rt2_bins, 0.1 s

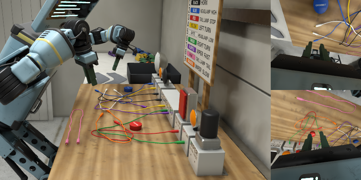R 366 -390 221, 23 14 -96, -50 87 0, 26. L 453 177 147, -34 0 -94, -1 -100 1, 26. Base. Camera 454 -1464 519, 7 95 -30, 100 -7 3

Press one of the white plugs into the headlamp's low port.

0 128 128 128 128 128 128 194 128 128 128 128 128 128 194 138 128 128
